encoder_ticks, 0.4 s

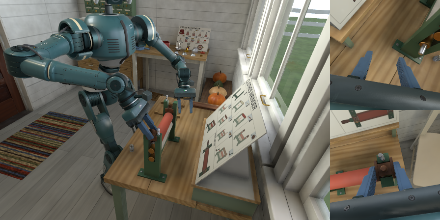R joints 89 58 -99 99 -105 47 22, 576 -254 939, 53 24 -82, 42 -91 0, 35. L joints 32 40 -49 109 -135 59 6, 487 101 835, 45 -45 -77, -71 -70 -1, 51. Torso joints 394. Base. Camera 948 -650 1360, -54 67 -51, 76 64 4
3058,2710,919,3173,850,2578,2303,35,2407,2501,1486,3291,517,2716,2113,51,394,0,0,2048

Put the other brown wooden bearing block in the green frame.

3035,2696,883,3155,818,2526,2323,0,2408,2502,1487,3293,519,2719,2115,51,392,0,0,2048
